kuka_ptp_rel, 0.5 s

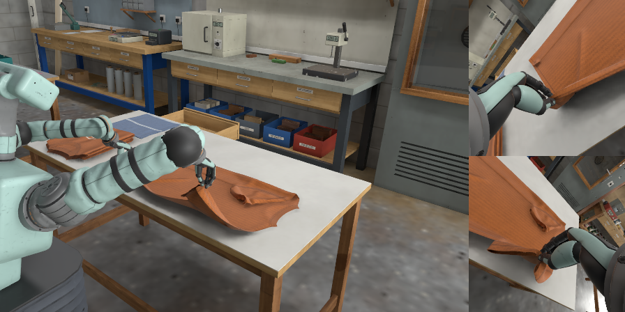R joints 134 80 -122 112 -117 65 -125, 557 -274 957, -9 2 -100, 97 -21 -9, 0, tips 15 39 102, 18 49 106, 4 43 103. L joints 77 58 -55 97 81 -88 80, 624 190 873, -5 0 -100, -100 4 5, 0, tips 15 -38 102, 18 -49 105, 3 -43 102. Torso joints 161. Base. Camera -353 -1010 1575, 76 51 -40, 57 -82 3

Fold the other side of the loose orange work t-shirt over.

R: PTP_REL {A1 -7.28, A2 -12.23, A3 5.98, A4 -29.27, A5 21.45, A6 0.92, A7 -31.10}
R: SET_middle({middle_x 0.1, middle_y -0.9, middle_z -0.5})
L: PTP_REL {A1 5.35, A2 -6.40, A3 -0.22, A4 -16.13, A5 8.06, A6 -2.66, A7 -9.23}
